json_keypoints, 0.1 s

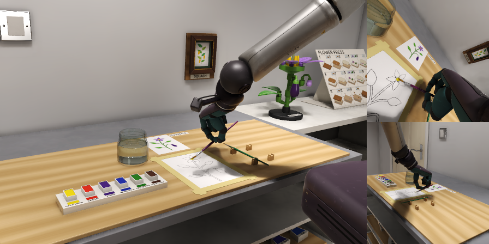R 532 199 45, 10 -25 -96, 94 34 1, 0, tips 18 37 106, 19 53 108, 7 44 65, -10 42 58, -21 40 53. Base. Camera -306 469 359, 94 -20 -28, -19 -98 4
{"arm": {"points": [519.6, 229.1, 160.7, 522.6, 195.6, 45.1, 541.4, 202.3, 45.4], "thumb": [17.5, 36.9, 106.5], "index": [19.3, 52.5, 108.5], "middle": [6.5, 44.2, 64.6], "ring": [-10.4, 42.4, 57.7], "little": [-21.0, 39.9, 53.2]}, "base": [0.0, 0.0, 0.000]}

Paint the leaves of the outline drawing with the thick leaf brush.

{"arm": {"points": [517.3, 228.9, 160.9, 520.1, 195.2, 45.3, 539.4, 202.1, 45.6], "thumb": [17.7, 40.3, 105.0], "index": [20.0, 48.5, 106.2], "middle": [6.5, 44.4, 65.3], "ring": [-10.6, 42.6, 57.2], "little": [-20.3, 39.9, 53.6]}, "base": [-0.2, -0.1, 0.000]}
